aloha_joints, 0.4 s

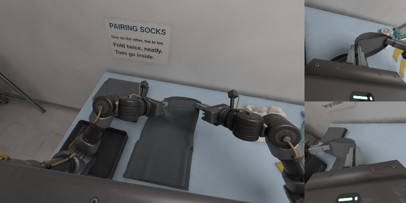R joints 16 32 -19 131 -60 -46 89, 497 -148 995, 67 52 -53, 47 -85 -23, 5. L joints 19 7 -22 121 -70 -59 86, 497 7 978, 58 -58 -57, -49 -81 32, 6. Torso joints 816. Base. Head 8 54. Camera 123 10 1503, 58 8 -81, 14 -99 0
[0.327, 0.125, -0.382, 2.104, -1.213, -1.034, 1.504, 0.05, 0.286, 0.560, -0.331, 2.284, -1.053, -0.801, 1.561, 0.04, 0.816, 0.000, 0.000, 0.000, 0.138, 0.941]

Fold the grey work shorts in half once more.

[0.317, 0.158, -0.388, 2.168, -1.216, -0.986, 1.408, 0.04, 0.321, 0.628, -0.328, 2.317, -1.105, -0.680, 1.629, 0.01, 0.816, 0.000, 0.000, 0.000, 0.136, 0.941]
